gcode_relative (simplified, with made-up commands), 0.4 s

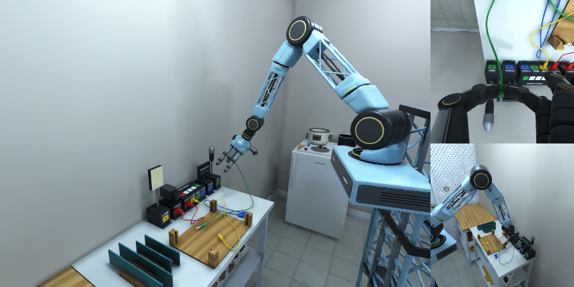R 655 -335 225, 47 -10 -88, 29 96 5, 6, tips 0 -17 158, 30 94 177, 0 12 161, -30 94 177. Camera 382 921 710, 27 -92 -28, -96 -29 1

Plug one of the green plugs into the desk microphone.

G91 G1 X28.4 Y-15.4 Z-96.1 A0.0 B0.9 C0.1 S0.0
